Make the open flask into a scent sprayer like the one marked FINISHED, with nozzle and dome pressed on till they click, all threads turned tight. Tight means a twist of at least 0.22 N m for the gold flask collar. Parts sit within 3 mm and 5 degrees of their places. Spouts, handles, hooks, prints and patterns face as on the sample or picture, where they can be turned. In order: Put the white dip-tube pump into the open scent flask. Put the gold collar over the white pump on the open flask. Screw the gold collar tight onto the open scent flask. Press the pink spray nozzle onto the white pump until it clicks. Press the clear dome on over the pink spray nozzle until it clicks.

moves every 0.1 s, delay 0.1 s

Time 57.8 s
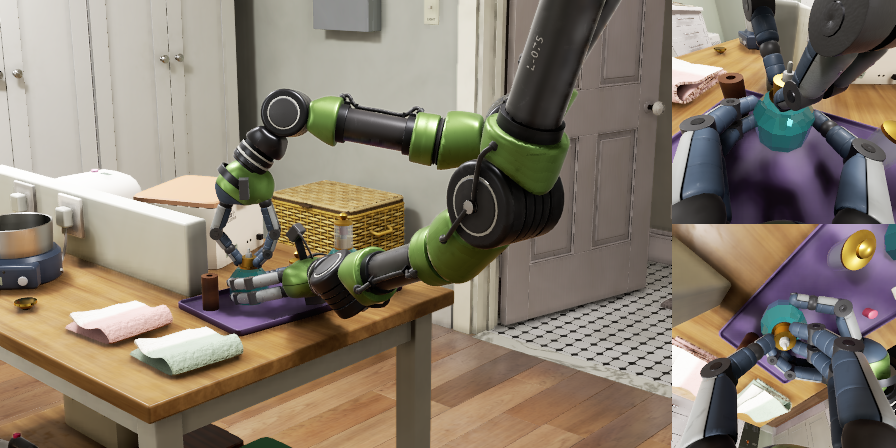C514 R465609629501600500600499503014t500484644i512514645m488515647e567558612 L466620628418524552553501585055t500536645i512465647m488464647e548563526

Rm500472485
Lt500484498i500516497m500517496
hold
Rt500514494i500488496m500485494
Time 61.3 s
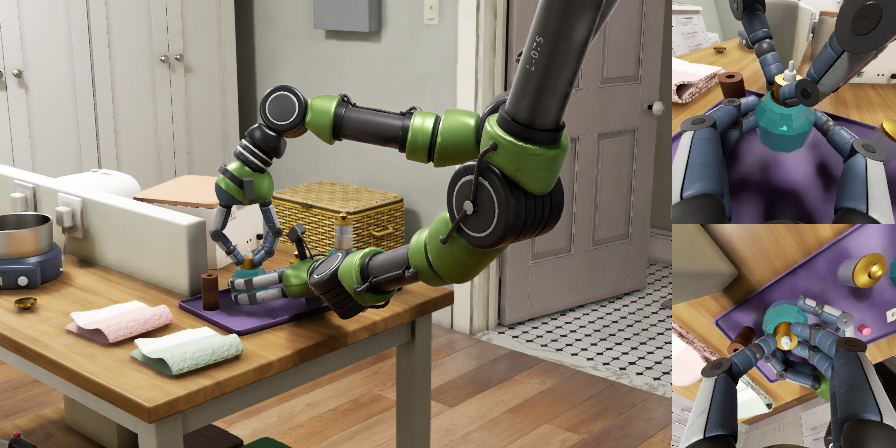C514 R465609629501600500598499522013t500485643i512515645m488514645e566557614 L466621628418524552554501584055t500537645i512465647m488465646e548563526

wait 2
Rt500520490i500483493m500485493
Rt500507497i500494498m500495498
Rt500499500i500501500m500501500
Rt500498500i500502500m500502500
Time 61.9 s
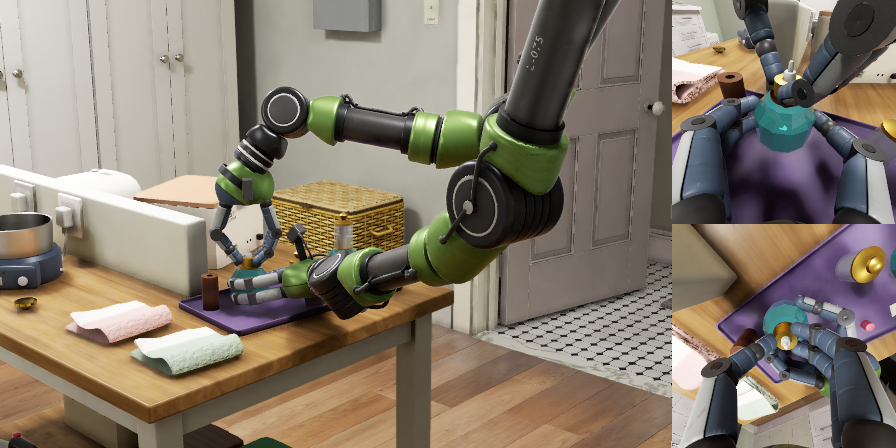C514 R465609629500600500598500518013t500485643i512515645m488515645e567558613 L466621628418524552554501584055t500537645i512465647m488465646e548563526

Rt500498500i500504500m500502500
Rt500498500m500502500
R501499499
hold
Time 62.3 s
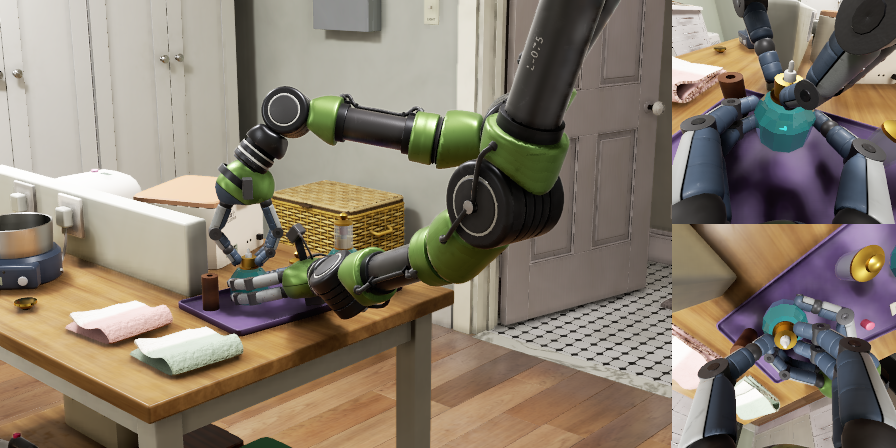C514 R465609629500600500598500518020t500481644i512519645m488518645e567558613 L466621628418524552553501585055t500537645i512465647m488465646e548563526

Ri500501500m500501500
Rt500498501i500502501m500503501
Rt500497501i500503501m500504501
Rt500496501
Rt500497501
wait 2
R501493500i500501500m500501500 Lt500491499i500508499m500508499
R501488500 Lt500499500i500501500m500501500
